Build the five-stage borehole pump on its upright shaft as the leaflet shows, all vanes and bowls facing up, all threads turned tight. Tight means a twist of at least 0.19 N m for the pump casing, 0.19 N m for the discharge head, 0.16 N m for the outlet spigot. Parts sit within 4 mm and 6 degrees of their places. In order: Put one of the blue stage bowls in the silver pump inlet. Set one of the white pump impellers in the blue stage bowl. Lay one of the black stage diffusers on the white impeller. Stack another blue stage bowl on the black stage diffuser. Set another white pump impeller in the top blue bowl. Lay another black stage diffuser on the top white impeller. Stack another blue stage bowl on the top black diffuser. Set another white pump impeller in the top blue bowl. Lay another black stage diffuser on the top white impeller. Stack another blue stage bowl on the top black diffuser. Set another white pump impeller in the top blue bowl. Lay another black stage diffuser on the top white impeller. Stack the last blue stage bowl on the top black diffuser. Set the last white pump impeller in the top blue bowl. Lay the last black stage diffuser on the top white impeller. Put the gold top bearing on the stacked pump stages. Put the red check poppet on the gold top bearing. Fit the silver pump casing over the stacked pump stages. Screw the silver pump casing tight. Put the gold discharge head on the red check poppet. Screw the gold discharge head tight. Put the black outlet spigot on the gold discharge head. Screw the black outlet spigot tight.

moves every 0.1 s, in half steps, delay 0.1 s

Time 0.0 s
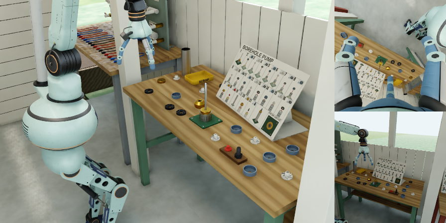C529 R468613555500600500448500586142t500418647i571541647m429541647e401540610

hold
B501498500
B502494500
B504488499
B507482499
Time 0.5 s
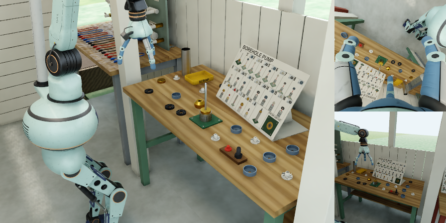C529 R469613555500600500448500586142t500418647i571541647m429541647e402540610

B509477498
B510473498
B512470498
B513467498
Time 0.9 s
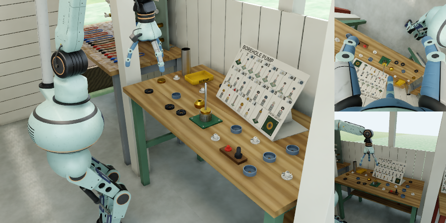C529 R478613547500600500449500586142t500418647i571541647m429541647e410540603

B514465498
B514464498
B514464498
B513466498
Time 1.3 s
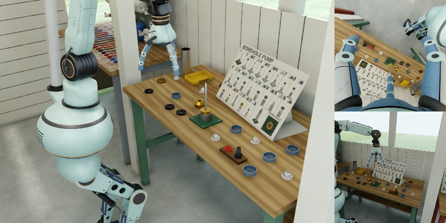C529 R492613535500600500449500586142t500418647i571541647m429541647e426540591

B512467498
B511471498
B509476498
B507481498
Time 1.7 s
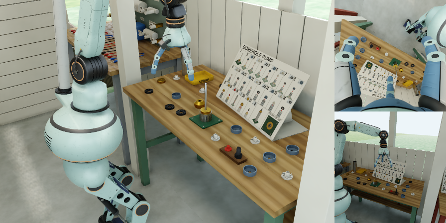C529 R502613527500600500450500586142t500418647i571541647m429541647e435540584

B505486499
B503492500
hold
hold
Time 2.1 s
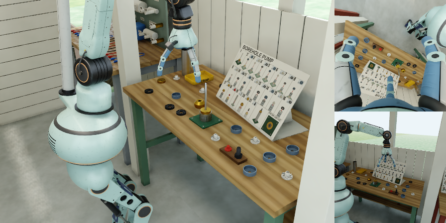C529 R506613523500600500450500587142t500418647i571541647m429541647e440540580

R503508502500504500500t500502500i498499500m502499500
R514520498500508500500t500512500i490494500m510494500
R525536494500510500500i490494500m510494500
R535550495501512498500t500510499i491495499m509495499
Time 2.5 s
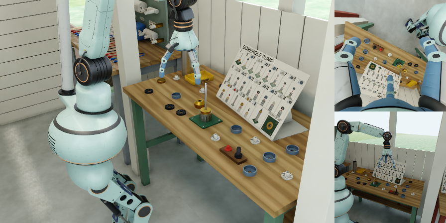C529 R507616523500600500453500588133t500426647i564537647m436537647e441540579

R545568495501514498500t500507499i491495499m509495499
R553578494498514499500t500506500i490495500m510495500
R556584494498514499500t500506500i489494500m511494500
R556586494500514500500t500506500i489494500m511494500
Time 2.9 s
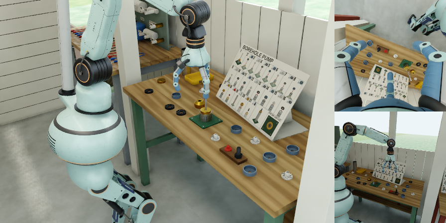C529 R519634522500600500464500593106t500436647i551530647m449530647e453545572

R556584494500512500500t500507500i490494500m510494500
R559586493498512499500t500508500i496497500m504497500
R559586493500514497500t500508500i496497500m504497500
R557586492500514497500t500509500i497498500m503498500
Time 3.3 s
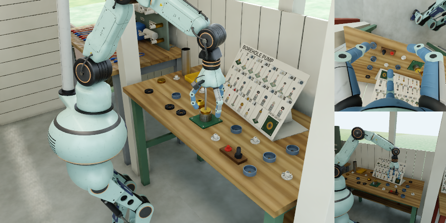C529 R530650521499600500472500596088t500444646i543525647m457525647e463551567

R557586492500514497500t500499500i499499500m501499500
R557584492498514499500t500508500i486492498m514492498
R556584494498512499500t500504500i499500500m501500500
R556584494500512497500t500511499i489494498m511494498
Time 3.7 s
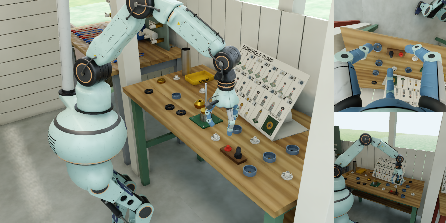C529 R542668519499600500482500598072t500451647i536520646m464520646e476563561

R557586492500514497500t500501500i506503501m494503501
R557584492500514497500
R557586492498514499500i507504501
R556582494498514499500m497502500
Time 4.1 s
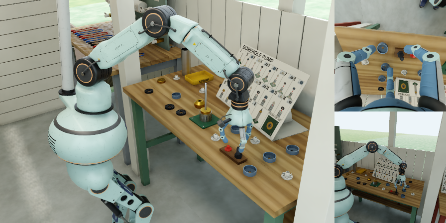C529 R556689517499600500493500600075t500454646i539522647m461522647e491582555

R548572494500512497500i501501500
R538556494500512497500
R527536496500512497500
R517522498500510500500
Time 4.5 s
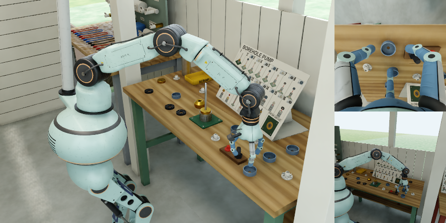C529 R564701516500600500501500600077t500454647i540523647m460523647e497594552

hold
hold
R500500500500500497500
hold
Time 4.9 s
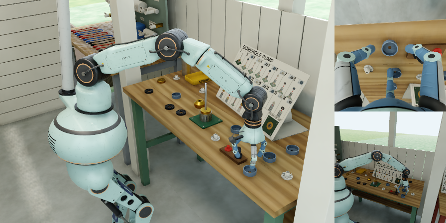C529 R565703516500600500505500600077t500454647i540523647m460523647e498598552

hold
hold
hold
R502522501t500505500i496498500m504498500
R503546502
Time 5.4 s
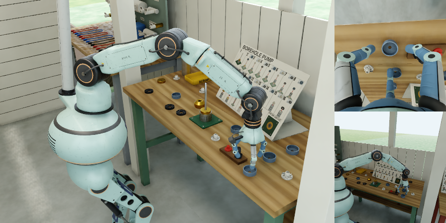C529 R565705516500600500505500600075t500455647i540523647m460523647e498599552

R504554501t500505500i496498500m504498500
R503548500t500505500i496497500m504498500
R500534500t500505500i496497500m504498500
R500520500t500505500i495497500m504497500
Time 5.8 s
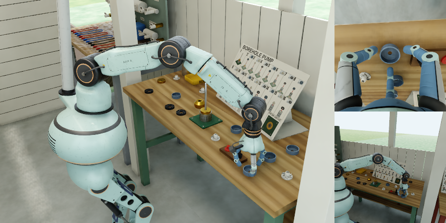C529 R566715516500600500505500600063t500462647i535520647m465520647e500606551

Rt500505500i495498500m504497500
Rt500505500i495498500m504497500
Rt500505500i495497500m505498500
Rt500505500i495497500m505498500
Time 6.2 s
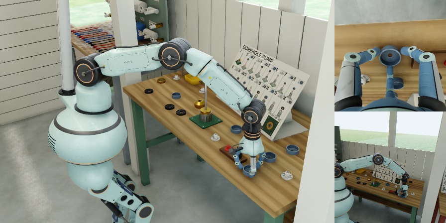C529 R566716516500600500505500600053t500467647i530518647m469517647e501607551

Rt500505500i495497500m505498500
Rt500501499i498499499m502499499
Rt500504498i494496497m506496498
Rt500508497i489493496m511494496
Rt500511497i487492495m513493495
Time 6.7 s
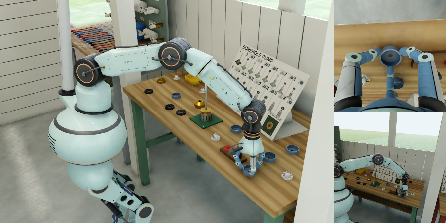C529 R566716516500600500505500600048t500469646i528516646m471516647e501607551

hold
R500494500m512493496
R499486502
R499472504
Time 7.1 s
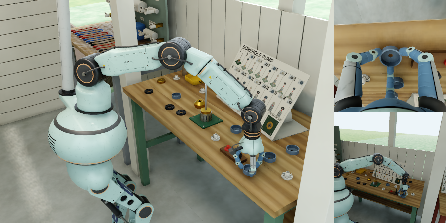C529 R566715516500600500505500600046t500470646i527516646m472516646e500606551

R497458510
R493446528
R488436547
R485428564
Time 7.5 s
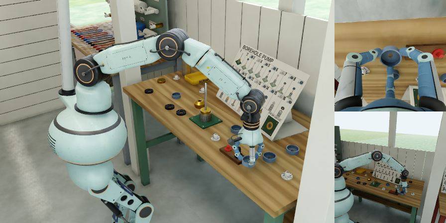C529 R565705521501600500505500600046t500470646i527516646m472516646e499599553

R483426573
R483424576
R482424578
R483422579
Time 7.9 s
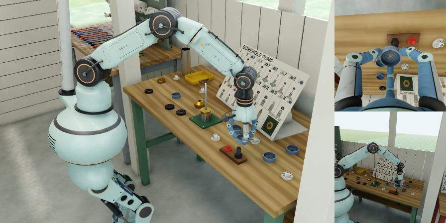C529 R561689536501600499505500600046t500470646i527516646m472516646e494582563

R482424580
R481428582
R481432585
R480442589
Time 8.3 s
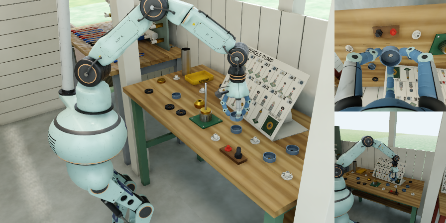C529 R557673554501600499505501600046t500470646i527516646m472516646e485568574

R478450595
R477460599
R476472601
R476482604
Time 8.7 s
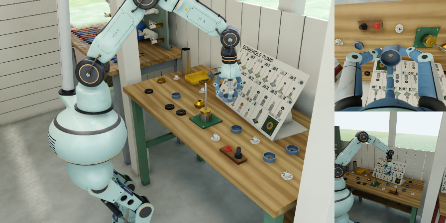C529 R553663574501600499505501600046t500470646i527516646m472516646e477559584

R477492607
R475498608
R475500608502500501500
R474502607
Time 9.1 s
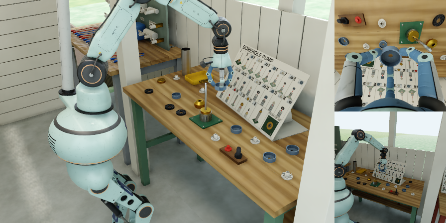C529 R548661598501600499505501600046t500470646i527516646m472516646e472556593

R476502604
R481500592
R485500570
R490500545
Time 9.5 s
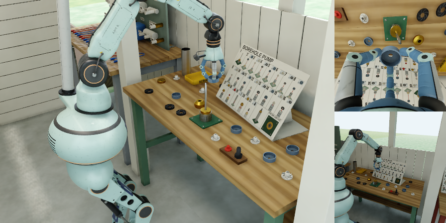C529 R543662618501600499505501600046t500470646i527516646m472516646e470555601

R494500526
R497500513
hold
hold
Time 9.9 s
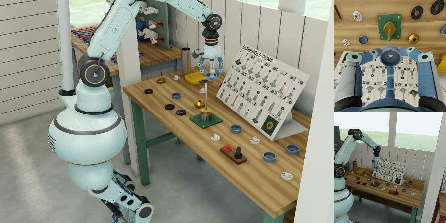C529 R542662624500600500505500600046t500470646i527516646m472516646e469555603

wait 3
R501500498
hold
R501500498
hold
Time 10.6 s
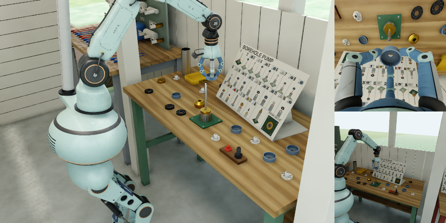C529 R542662623500600500505500600046t500470646i527516646m472516646e469555603

hold
R492500497
R485502490
R471506482
R460508476
